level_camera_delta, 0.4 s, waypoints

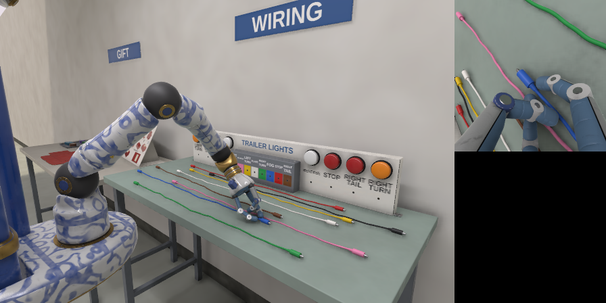R 99 403 836, 50 74 -45, -54 68 50, 24, tips 0 26 111, 15 8 147, -15 8 147. Base. Camera 426, 0 22 98, 100 1 0

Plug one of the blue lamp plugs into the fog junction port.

R506508500t500500499i500500500m500500500
